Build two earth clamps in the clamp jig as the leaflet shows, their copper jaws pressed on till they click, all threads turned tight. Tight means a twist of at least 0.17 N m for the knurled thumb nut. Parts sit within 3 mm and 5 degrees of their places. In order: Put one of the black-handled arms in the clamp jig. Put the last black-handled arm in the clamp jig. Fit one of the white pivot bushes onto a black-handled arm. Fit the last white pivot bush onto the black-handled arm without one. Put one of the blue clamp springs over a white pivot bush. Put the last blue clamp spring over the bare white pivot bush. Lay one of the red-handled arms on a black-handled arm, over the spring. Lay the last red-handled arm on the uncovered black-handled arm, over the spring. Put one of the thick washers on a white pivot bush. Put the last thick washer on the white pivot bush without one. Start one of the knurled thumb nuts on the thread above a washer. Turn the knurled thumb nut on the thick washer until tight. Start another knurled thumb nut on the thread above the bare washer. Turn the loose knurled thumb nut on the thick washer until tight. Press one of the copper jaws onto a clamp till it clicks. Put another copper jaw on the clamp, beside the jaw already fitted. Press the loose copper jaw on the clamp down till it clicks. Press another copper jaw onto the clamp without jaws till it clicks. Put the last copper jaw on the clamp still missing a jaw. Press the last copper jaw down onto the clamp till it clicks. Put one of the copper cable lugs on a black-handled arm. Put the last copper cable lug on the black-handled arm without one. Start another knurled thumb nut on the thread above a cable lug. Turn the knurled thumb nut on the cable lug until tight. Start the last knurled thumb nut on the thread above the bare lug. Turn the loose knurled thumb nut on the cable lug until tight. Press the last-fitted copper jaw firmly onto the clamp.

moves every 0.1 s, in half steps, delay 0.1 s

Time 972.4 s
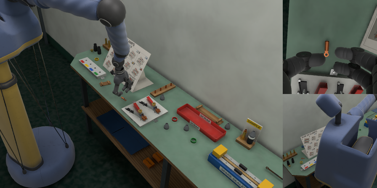C538 R474778598509599510566486574015t500481659i515518660m485518660e470606521

R490542506500498500500
R494530502
R496520498
R496512498
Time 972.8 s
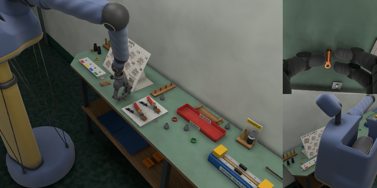C538 R473786599509599510565486575015t500481659i515518660m485518660e472612524

R498506500
R498502500
hold
R498498500
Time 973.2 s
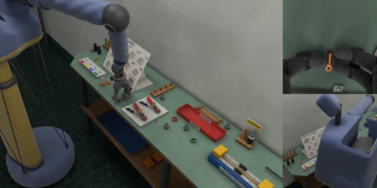C538 R473788599509599510565486575015t500481659i515518660m485518660e473613525

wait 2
R498496498
R500496496500502500500t500504500i500496500m500496500
Rt500505500m500495500
R498496500t500505500i500496500
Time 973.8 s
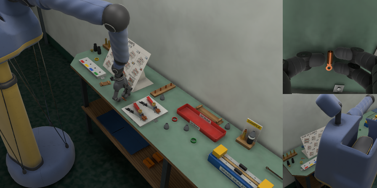C538 R474788598509599510566486574009t500483659i515515660m485515660e473613525

Rt500504500i500495500m500495500
Rt500504500m500495500
Rt500504500i500495500m500495500
Rt500500499i500500499m500499499
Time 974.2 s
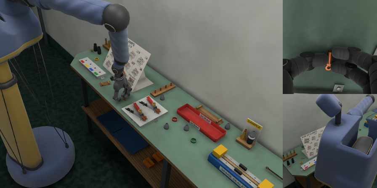C538 R474788599509599510566486574003t500486660i515512661m485512661e473613525

Rt500502497i500498498m500498497
Rt500504496i500497497m500496496
Ri500497498
Rm500496498
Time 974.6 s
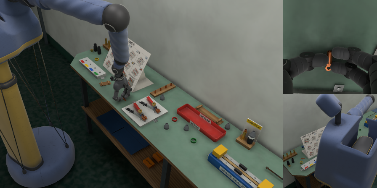C538 R474788599509599510566486574004t500486658i515512660m485512660e473613525

Ri500496499
hold
hold
R498488500
R498478498
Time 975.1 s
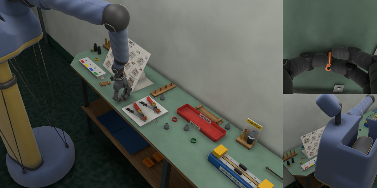C538 R474787599509599510566486574004t500486658i515512660m485512660e472612524

R498460496
R500448490502500500500
R509446470502500502500
R516454447504498504500
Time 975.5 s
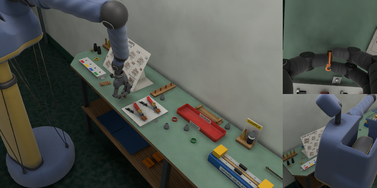C538 R474779597509599511566486574004t500486658i515512660m485512660e469604519

R522464427506498506500e465446457
R527472415506498506500
R527478417506498506500
R524488425504500506500
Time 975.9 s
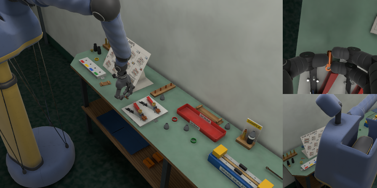C538 R479772583506599514565485574004t500486658i515512660m485512660e463594512

R518510445502500504500
R509530468502498504500
R504530486
R500520494
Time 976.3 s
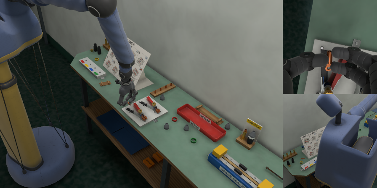C538 R484775570501599517565486575004t500486658i515512660m485512660e462592511

R498508500
R498500500
hold
Rt500504498i500496497
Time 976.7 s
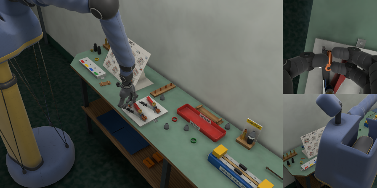C538 R484778570501599517565486575004t500486658i515512660m485512660e462593512

R498498500
R498502500
R498504500
R498504500
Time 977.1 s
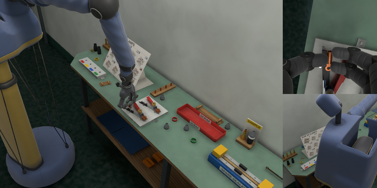C538 R484778570501599517565486575004t500486658i515512660m485512660e463593512

R496504500
R496502502
R496500502
R498500500
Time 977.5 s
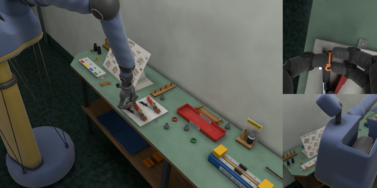C538 R484779570501599517565486575004t500486658i515512660m485512660e463594513

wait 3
R496496500
hold
R498500500
R498504500
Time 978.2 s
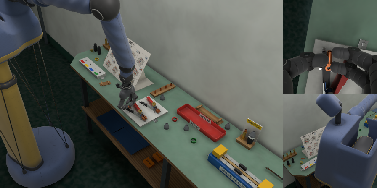C538 R483780570501599517565486575004t500486658i515512660m485512660e464595513

R498506500
R498506500
R498504500
R498504500
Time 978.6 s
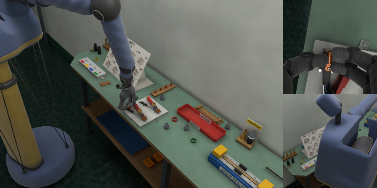C538 R484782570501599517565486575004t500486659i515512660m485512660e464596514

hold
R498500498
hold
R496498500
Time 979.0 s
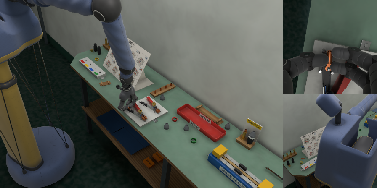C538 R484783570501599517565486575004t500486659i515512660m485512660e465597514

hold
hold
Rt500503499i500497498
Rt500501499i500499499m500499499
Rt500499500i500501500m500501500
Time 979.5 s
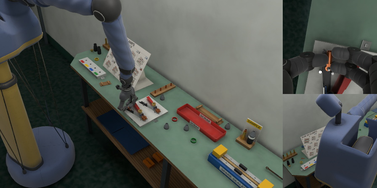C538 R483783570501599517565486575004t500486659i515512660m485512660e465597514

Rt500498500i500503500m500503500
Rt500497500
Rm500503500
hold
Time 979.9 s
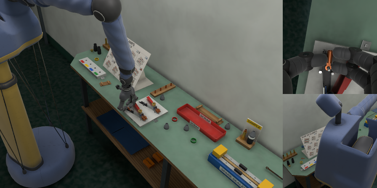C538 R483783570501599517565486575009t500483659i515515660m485514660e465597514

R498490500
R498484500
R498480500496502500500
R498478502490502500500
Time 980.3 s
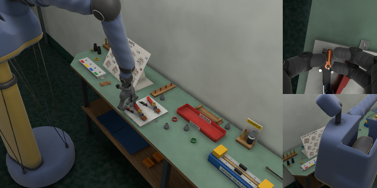C538 R483780570501599516566487574010t500483659i515515660m485515660e464595513

R498480502488500500500
R498484502486500500500
R498484502486500500500
R498484502486500500500
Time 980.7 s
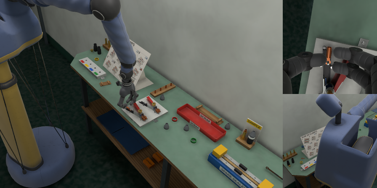C538 R483777570501600506566495575010t500483659i515515660m485515660e464595514

R498488502490500500500
R496492500492500502500
R498494500
hold
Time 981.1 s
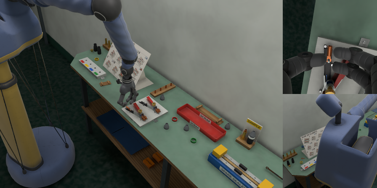C538 R484775570500600500566500575010t500483659i515515660m485515660e465596514

R498496498
hold
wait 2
R496488500
R496476498
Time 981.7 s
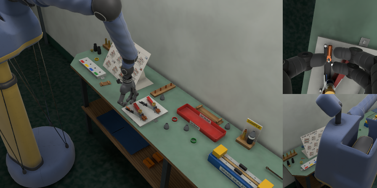C538 R484775570500600500566500575010t500483659i515515660m485515660e465595514

R488464492500496498500
R473460485500490498500
R453472474500482500500e481472483
R437490468500476500500t500498500i500503500m500503500e483482485
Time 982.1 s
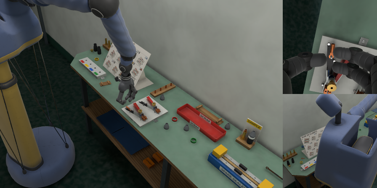C538 R481769568501600500563499578010t500483659i515515660m485515660e462590512

R428498486500468500500
R426498514500464500500t500498500
R440498552500464500500m500501500
R455498584500466500500
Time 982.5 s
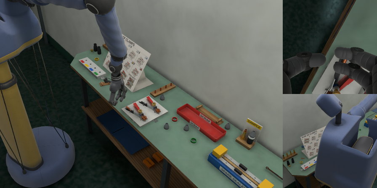C538 R465768567501600500540499592014t500481659i515518660m485518660e461588511

R457498603500464500500
R456498616500460498500
R454498620498460498500
R452498622498460498500
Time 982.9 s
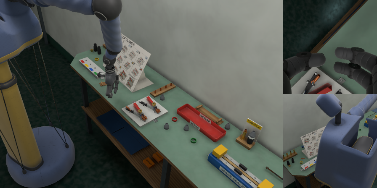C538 R456768587502600501516499599015t500481658i515518660m485518660e466597516

R452498622500458500500
R452498620500458500500
R452498620498460498500
R452496620498460498500e537594595
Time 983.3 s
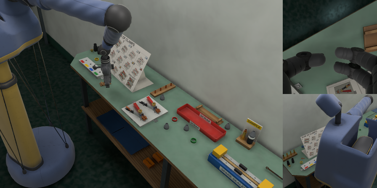C538 R445768617502600501480499598015t500481659i515518660m485518660e478623535

R452496620498460498500e534590605
R452498620498460498500e530584615
R450500618498460498500
R452496620498458498500
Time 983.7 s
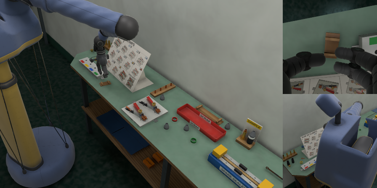C538 R435768644503600501451501587015t500481659i515518660m485518660e484643562

R452496620498458498500
R452498618498460498500
R450498618498460498500e498548634
R450496620498460498500
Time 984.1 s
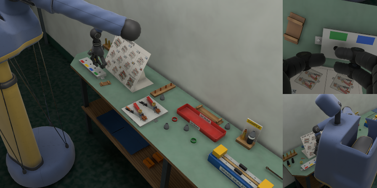C538 R425768671503600500426502567015t500481659i515518660m485518660e485657593

R452496618498460498500
R452498618500460498500
R462496619500458498500e476514623
R474496619498456498500e480492621
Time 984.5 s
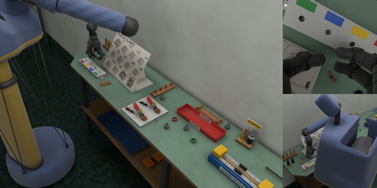C538 R415768697504600500409504540015t500481659i515518660m485518660e480663623

R498496612498458498500e490460608
R519496599498460498500e499430592
R535494579500466500500e504420568
R538496559500474500500e508426546
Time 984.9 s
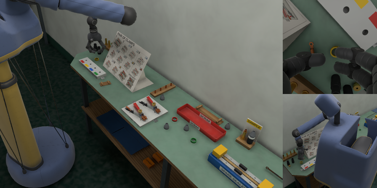C538 R415768719505600499401505513015t500481659i515518660m485518660e478655641

R531496535500484500500e505450526
R519494521502492500500e502468514
R508496508502496498500e502484504
Re502496498
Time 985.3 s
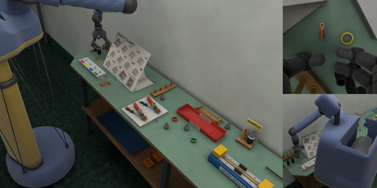C538 R422767729505600500400505498015t500481659i515518660m485518660e479642650

hold
hold
R502506496
R506516490
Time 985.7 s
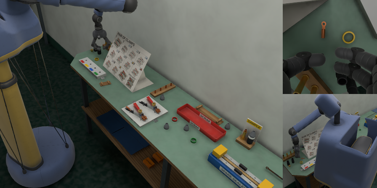C538 R423767729506600500400506498015t500481659i515518660m485518660e479642650

R513530480
R517540473
R519548469
R519550473500502500500
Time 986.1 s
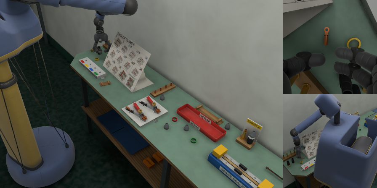C538 R426776724506600500400506498015t500481659i515518660m485518660e480647644

R511544482
R502534492
R498524496
R498516498e498506502
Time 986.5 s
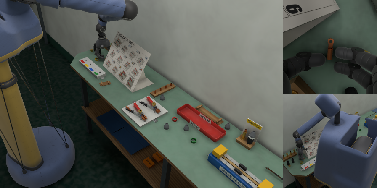C538 R429785721506600500400506499015t500481659i515518660m485518660e480650642

R498508500
R498502500
hold
hold
